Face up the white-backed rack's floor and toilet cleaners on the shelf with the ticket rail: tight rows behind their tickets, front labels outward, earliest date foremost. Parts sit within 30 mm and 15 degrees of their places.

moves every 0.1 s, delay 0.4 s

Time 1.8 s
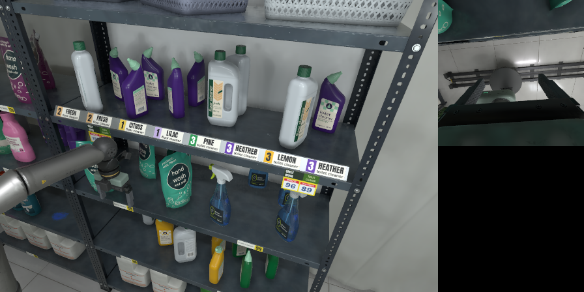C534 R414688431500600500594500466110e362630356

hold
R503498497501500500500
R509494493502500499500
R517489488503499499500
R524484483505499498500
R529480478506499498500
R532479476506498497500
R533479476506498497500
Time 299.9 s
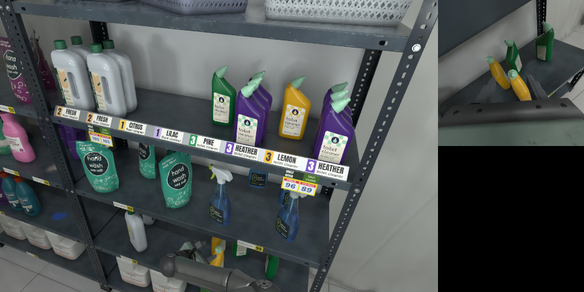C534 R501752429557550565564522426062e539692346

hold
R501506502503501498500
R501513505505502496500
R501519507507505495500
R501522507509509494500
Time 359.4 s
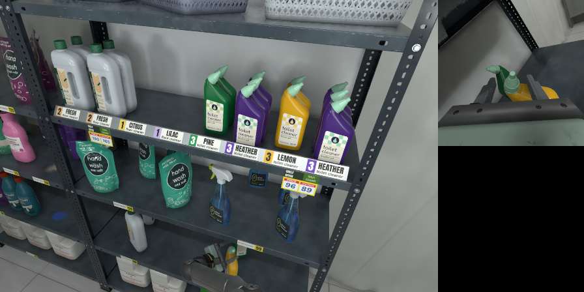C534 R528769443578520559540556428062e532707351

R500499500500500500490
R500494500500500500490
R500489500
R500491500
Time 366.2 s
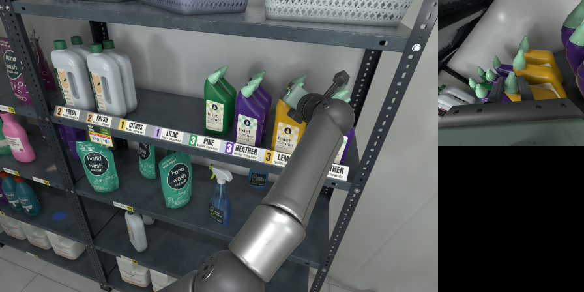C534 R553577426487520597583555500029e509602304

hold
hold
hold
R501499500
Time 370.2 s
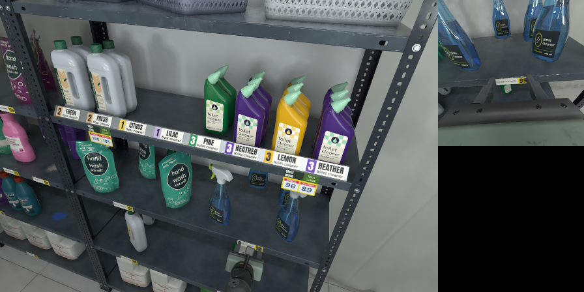C534 R536712402527534590596501471062e526646268

R501531532498503492500
R501531535499504492500
R501531539499504492500e511537553
R502529540498504492500e507533551
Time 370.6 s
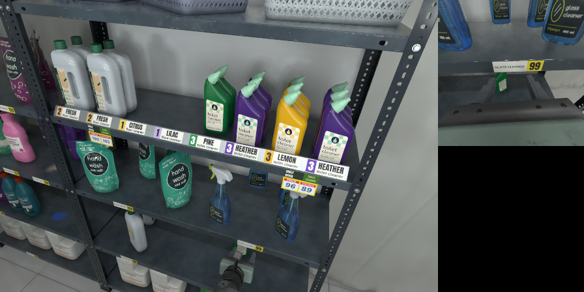C534 R534730411535533587594491466062e538663283

R502528540498503491500e502531552
R502528540498503491500e498530551
R502527541498504491500e494529551
R502527541498504491500e490528551
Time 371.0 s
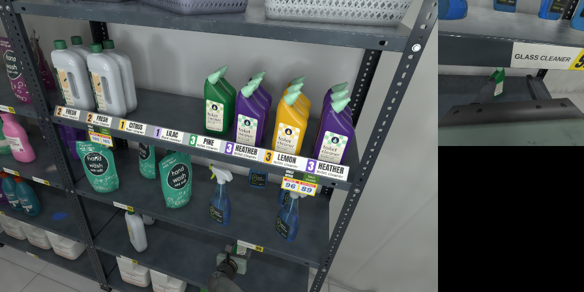C534 R534743428544530585590478461062e544678306

R502526540498504491500e487525548
R502522534498503492500e486521540
R502515525498502494500e488516529
R502508514499502497500
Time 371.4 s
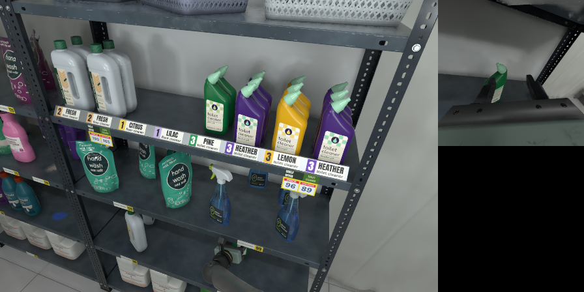C534 R534756446552525582583465457062e542692329

R501503506
hold
hold
R505500508
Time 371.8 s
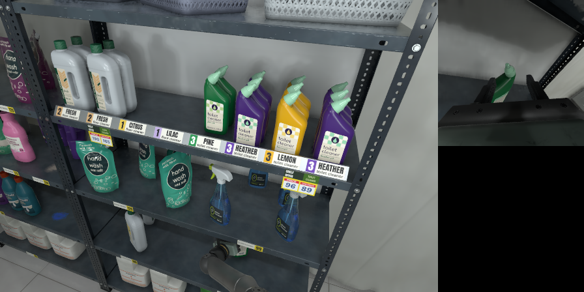C534 R534765460558521579577455455062e536702346

R511501516
R516503521
R518504523e494503513
R516506521
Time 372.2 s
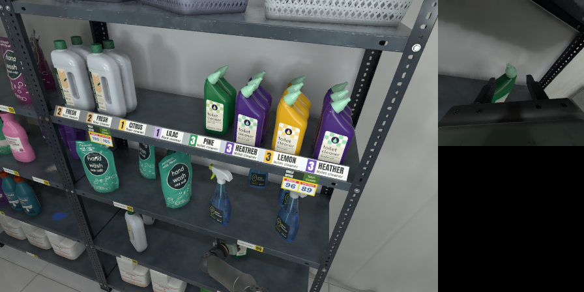C534 R535765461559521578577455455062e535703348

R513506515
R509504508
R504504503
hold
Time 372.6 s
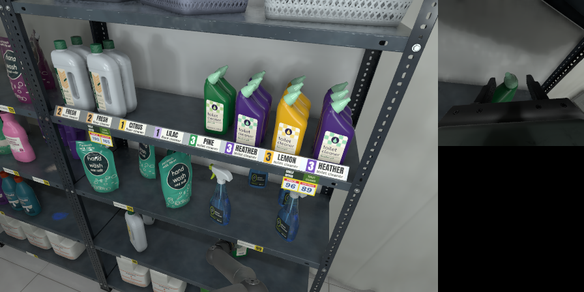C534 R542767471559520578577455454062e533703354

hold
R500500500500499500460
R500500500500500500460
R500500500500500500460
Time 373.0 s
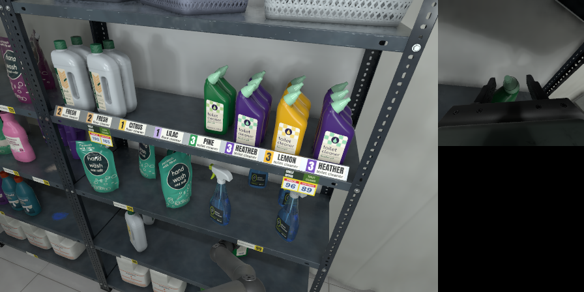C534 R545769474559521578577455454062e531704357

R500500500500500500490
R500499500500500500490
R500494500500500500490
R500489500
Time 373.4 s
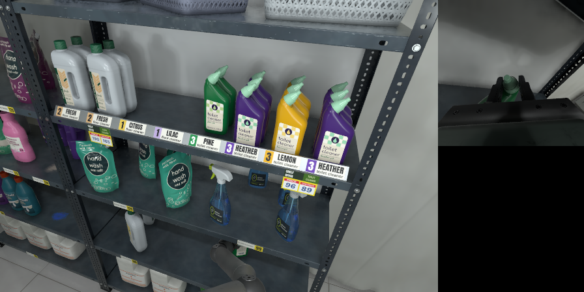C534 R545769474558520579577455455030e531704357

R501490500
R500495499
hold
R500498500
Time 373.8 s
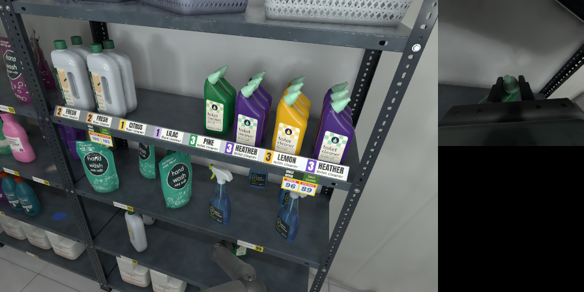C534 R545768474558521579577455455030e531704357

hold
hold
hold
R501498497500497500500
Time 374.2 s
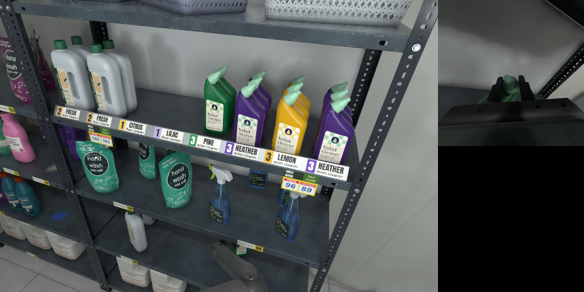C534 R545766474558521579577455455030e532702357

R502498494500494500500e506498487
R505498490500491500500
R505498487500488500500
R506497483501485500500
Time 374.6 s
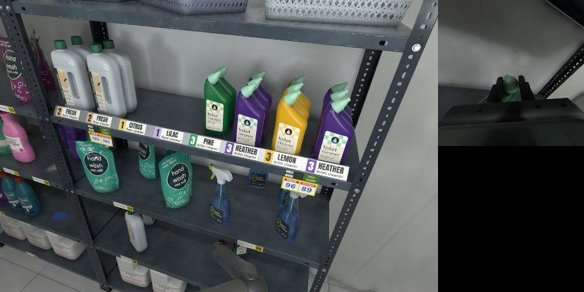C534 R545766474558521579577455455030e532702357

R507497480501484500500
R507497478500483500500e510496463
R506497478500483500500e507501461
R506498477500484499500e503507461
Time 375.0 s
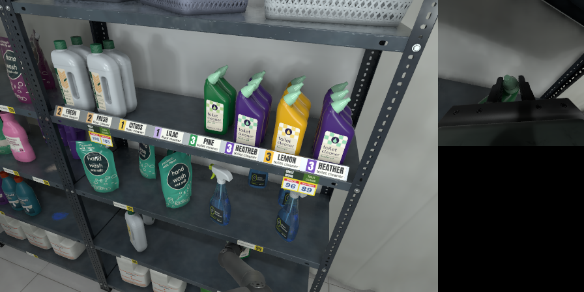C534 R547765469544520587583455468030e536699349

R506498477500485499500e501507466
R506499477500486500500
R505500478500487500500
R505500477501486499500
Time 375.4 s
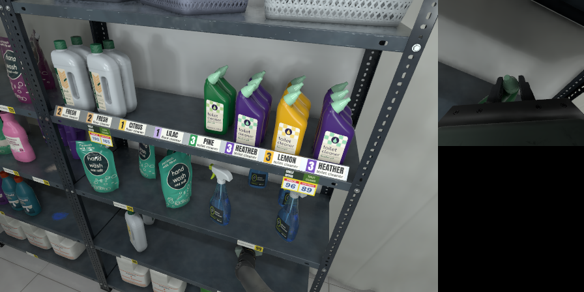C534 R550764460521520596589455490030e540698333

R505500476501484499500
R505501475500483500500
R504501476500483500500
R504500479500484500500
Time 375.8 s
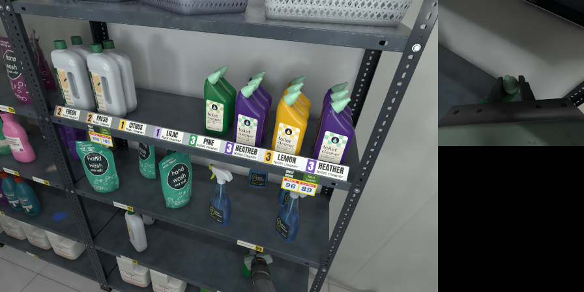C534 R553765449500520598589455509030e542696323

R504501483500486500500
R503502487500490499500e500507507
R501505491501493499500e499510504
R501505495501497500500e499508504
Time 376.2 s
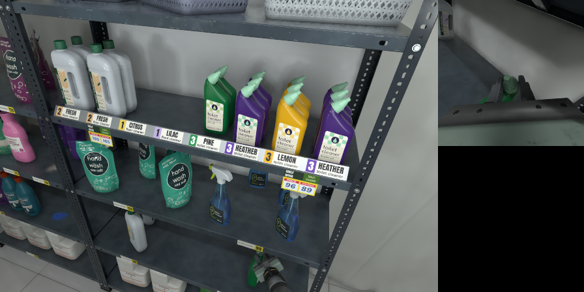C534 R556766438475520595583455531030e543685329

R501504500e499505503
R500503500e500505501
hold
R500500500
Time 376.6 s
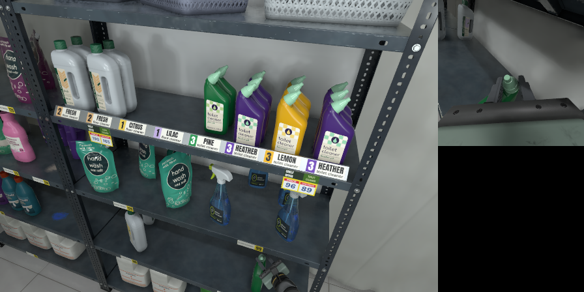C534 R557768433462520590578454543030e542687333

hold
hold
R500500500500500500522
hold
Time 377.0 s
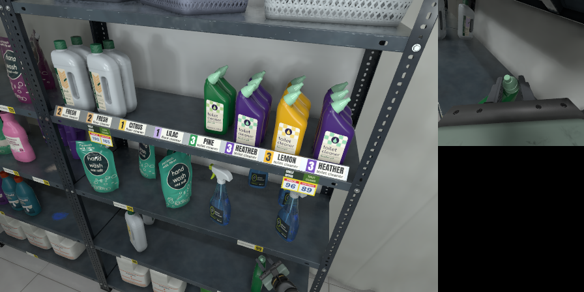C534 R557769433462520590578454543030e542688334

hold
hold
R499500500
R498498500
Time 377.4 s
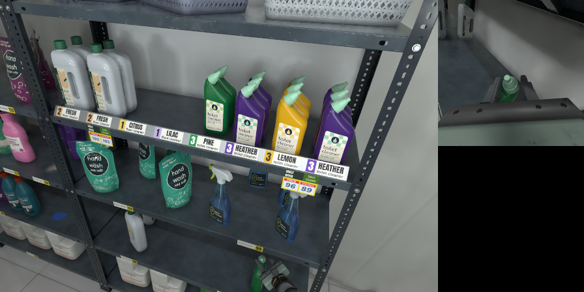C534 R557769433462520590578454543051e542689334

R498496499
R501495492
R505496485
R508495480500499500500
R509494478499500500500
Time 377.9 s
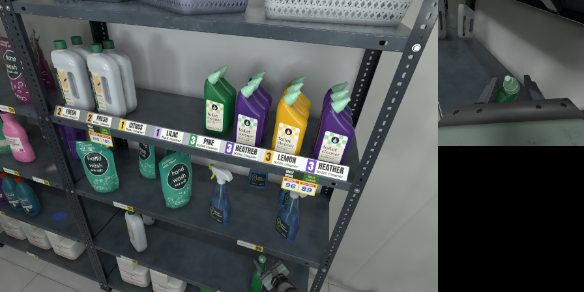C534 R557768433462520590578454543052e542688334

R507494480497505503500
R503494483496509506500
R500494489494512509500e502482479
R499495494493514510500e501483479
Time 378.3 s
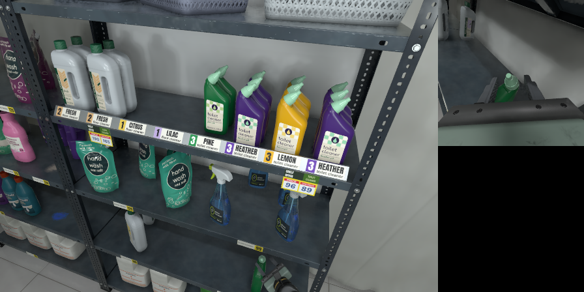C534 R559766427462520590578454543052e543685330

R498496497494514510500
R497496499495514511500
R496497500495514511500
R497497500495514510500
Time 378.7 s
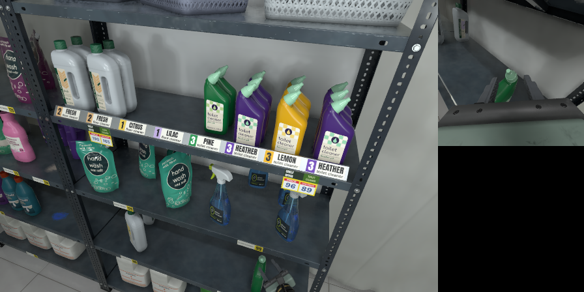C534 R561764420472524593586464536052e544678322

R497498500495514510500
R497498501496514511500
R497497502497515511500
R497498502498515510500
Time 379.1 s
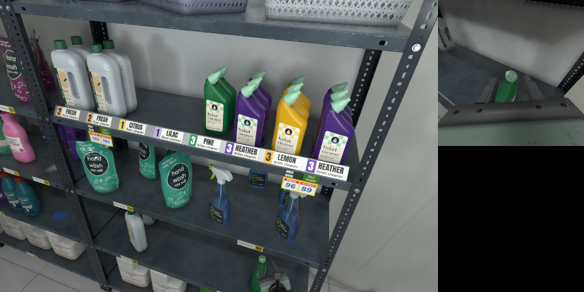C534 R559762419488529595597481518052e545672314

R497498502498515510500
R497498503498515510500
R496499503499516509500
R497501502500517509500
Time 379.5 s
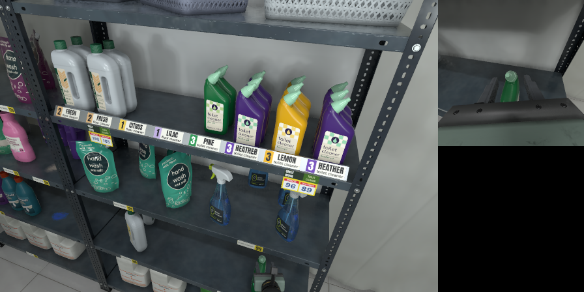C534 R558761420505535594600498496052e544672306

R498501502501517508500
R498500503501517507500
R497500503501517507500
R496501503502518506500
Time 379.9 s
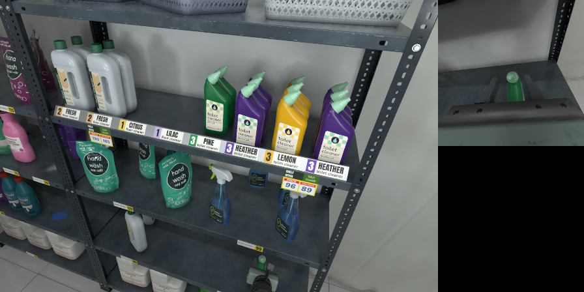C534 R556760421521540589595512473052e544671307

R496501503503518505500
R496502503503518505500
R496502502503518504500
R495502504504517504500e500518514
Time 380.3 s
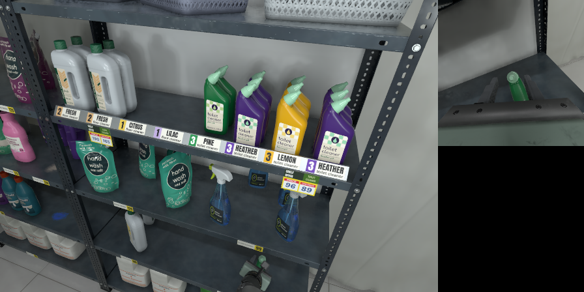C534 R555760422538542582583524449052e544667316

R496501504505517503500e500521512
R496501503505518502500e498524517
R495502504505518501500e497527519
R494503504506518501500
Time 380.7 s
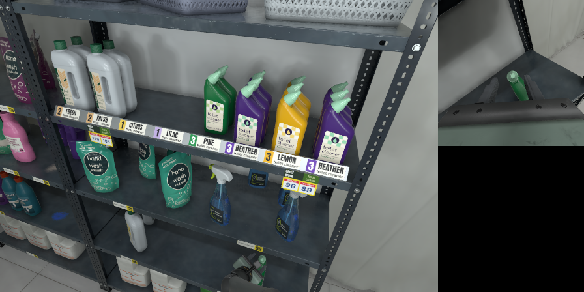C534 R553761423557542571564532430052e544671324

R494502504506517500500
R494501504506517499510
R494503504506517499500
R493503503506517498500e489530521
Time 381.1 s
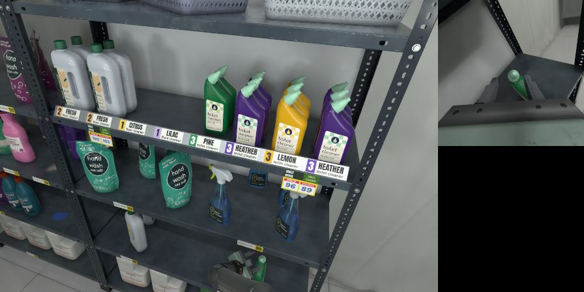C534 R551762425572540556541540418052e543681331

R494502503507517497500e488528521
R494502503506516497500e488518525
R495502502504512498500e490509524
R496501501503508498500e494503516
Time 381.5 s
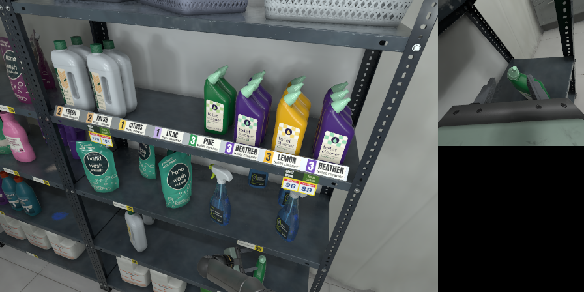C534 R548763426585536538519548414062e540693340

R498500500502504499500e497501508
R499500501
hold
hold
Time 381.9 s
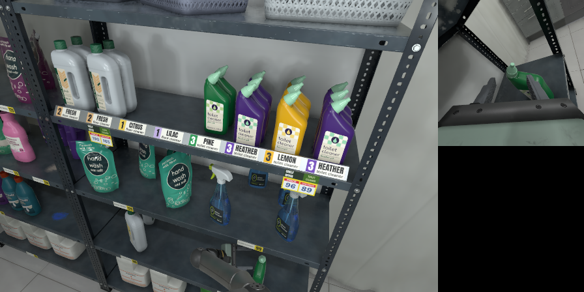C534 R545764427593530521501555417062e535701350

R510502500
R520503501
R527505502
R529507504
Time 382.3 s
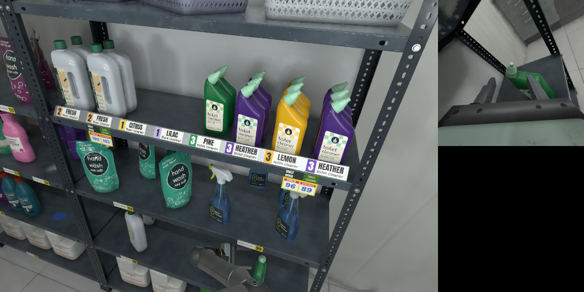C534 R545764427594529518498557418062e534702352

R525508504500499500500
R518507504
R511506503
R504504503
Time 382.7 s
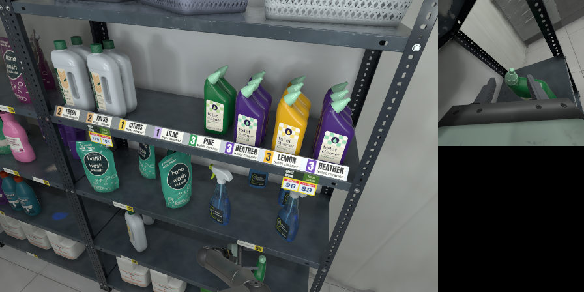C534 R554766428594529518498557418062e535700351

R501502502
hold
hold
R500500500500500500460
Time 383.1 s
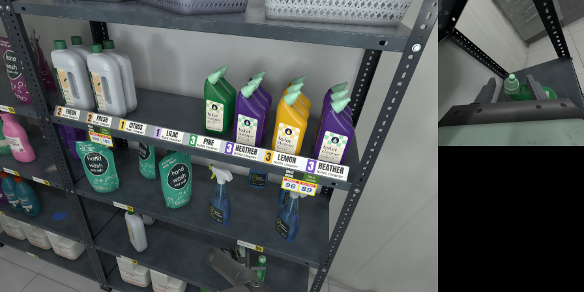C534 R561769430594529518499556417062e535700351

R500500500500500500460
R500500500500500500460
R500500500500500500470
R499499500
R499494500e501499498
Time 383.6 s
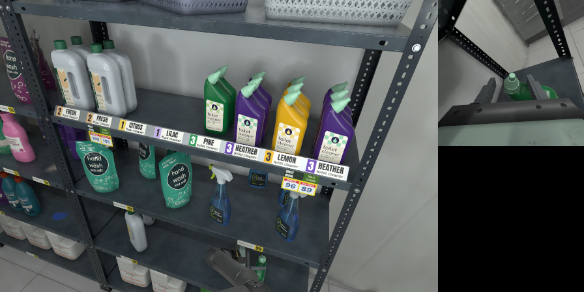C534 R561769431594529518499557418060e535701351

R500489500e502497497
hold
R500495499
hold
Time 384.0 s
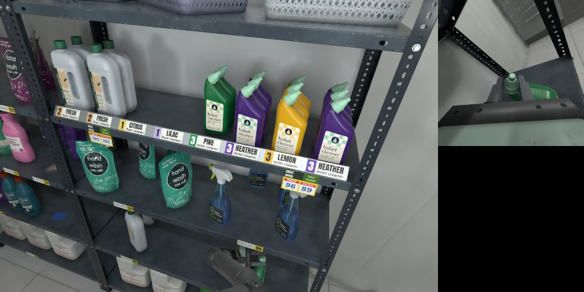C534 R561769431594529518499556417029e535701351

R500498500
hold
hold
R499494494500498500500
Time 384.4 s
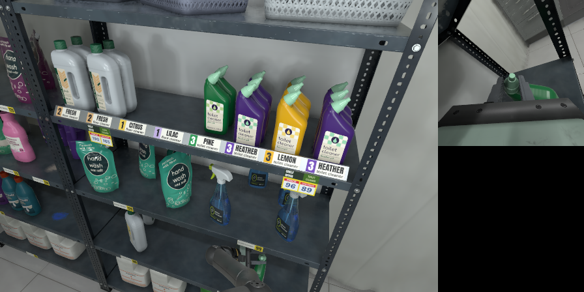C534 R561766431594529518499557418029e535700350

R497489487500495500500
R496482478499491500500
R495476472499488499500
R494471467500487499500e513467456
